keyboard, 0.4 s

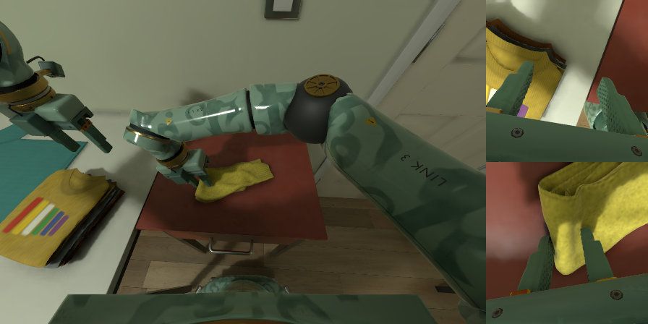R -119 419 221, 26 96 -2, 96 -26 -5, 30. L -356 286 245, 0 100 -1, 100 0 -6, 69. Base. Head 0 55. Camera 1228, 0 82 57, 100 0 0

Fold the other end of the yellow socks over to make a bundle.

R> a7 r38 w1 j3 L> d3 f1
